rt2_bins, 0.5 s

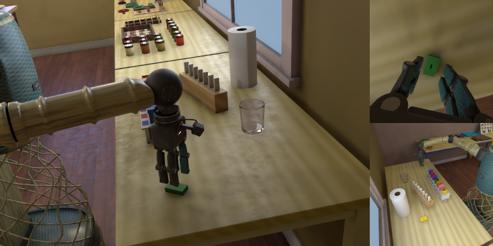R 729 -568 59, -1 0 -100, -47 -88 1, 44. Camera 801 -1383 604, -3 89 -45, 99 -2 -11

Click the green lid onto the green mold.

0 127 127 126 128 128 126 154
